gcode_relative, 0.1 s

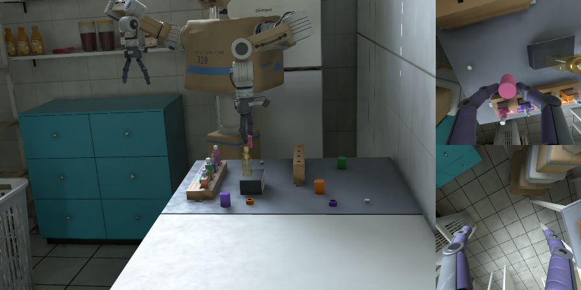R 308 -268 307, 0 0 -100, 0 100 0, 126, tips 0 -74 146, 0 74 147. L 379 352 138, 1 1 -100, 95 32 1, 25, tips 0 20 145, 0 -22 146. Base. Camera 1704 1317 581, -74 -61 -27, -62 78 -7

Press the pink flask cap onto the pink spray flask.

T2 G91 G1 X3.3 Y-21.1 Z4.4 A0.0 B0.0 C0.0 S10.5
